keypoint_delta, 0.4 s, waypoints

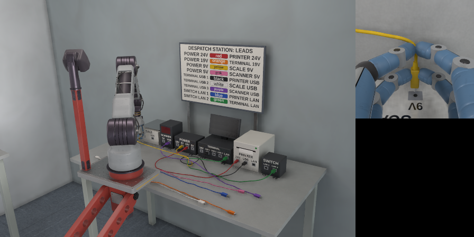R -290 813 2109, -1 100 -1, -81 0 59, 0, tips 18 -6 147, 18 8 147, -18 11 146, -18 -11 146. Base. Camera 1661, -1 31 95, 100 4 0

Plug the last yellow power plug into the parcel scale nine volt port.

R512500515496500499496500498t500523487i500467479m500469482r500530482 B500500500
